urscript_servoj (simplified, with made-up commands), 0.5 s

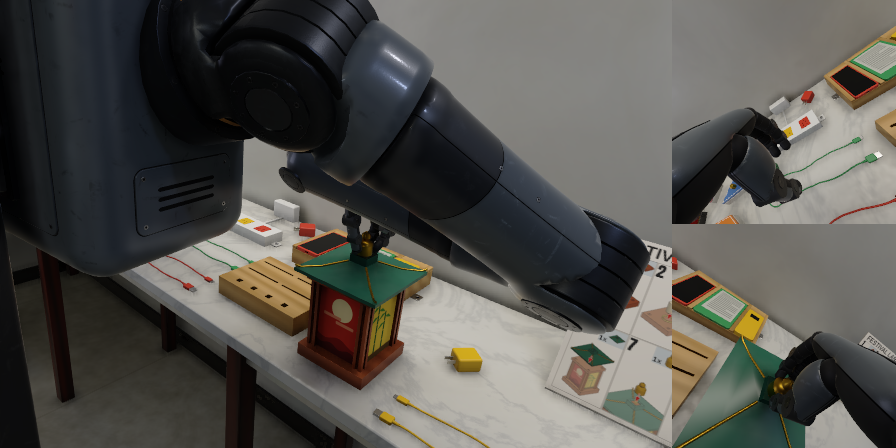R joints 33 53 -62 138 16 -100 94, 449 -112 224, 0 0 -100, 96 -28 0, 19, tips 17 28 123, 25 64 125, 6 62 124, -14 43 56. L joints 32 97 -60 119 47 -34 60, 538 380 209, -1 0 -100, -100 0 1, 42, tips 16 -17 124, 26 -76 124, 6 -76 124, -13 -40 67. Torso joints 771. Base. Camera -208 -432 537, 81 47 -36, 53 -84 10
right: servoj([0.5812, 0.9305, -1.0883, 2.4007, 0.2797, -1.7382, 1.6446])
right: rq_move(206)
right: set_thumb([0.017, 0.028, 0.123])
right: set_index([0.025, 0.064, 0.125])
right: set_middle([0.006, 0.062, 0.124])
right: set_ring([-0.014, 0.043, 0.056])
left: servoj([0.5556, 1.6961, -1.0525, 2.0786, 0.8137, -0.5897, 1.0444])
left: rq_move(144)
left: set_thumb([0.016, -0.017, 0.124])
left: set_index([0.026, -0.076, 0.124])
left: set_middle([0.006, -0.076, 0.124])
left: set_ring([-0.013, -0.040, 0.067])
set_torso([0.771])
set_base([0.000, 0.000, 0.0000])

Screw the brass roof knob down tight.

right: servoj([0.5812, 0.9324, -1.0900, 2.3991, 0.2793, -1.7298, 1.6372])
right: rq_move(197)
right: set_thumb([0.016, 0.027, 0.123])
right: set_index([0.025, 0.066, 0.125])
right: set_middle([0.006, 0.064, 0.124])
right: set_ring([-0.014, 0.043, 0.057])
left: servoj([0.5557, 1.6959, -1.0528, 2.0777, 0.8147, -0.5893, 1.0433])
left: rq_move(143)
left: set_middle([0.006, -0.077, 0.124])
set_base([0.000, 0.000, -0.0001])
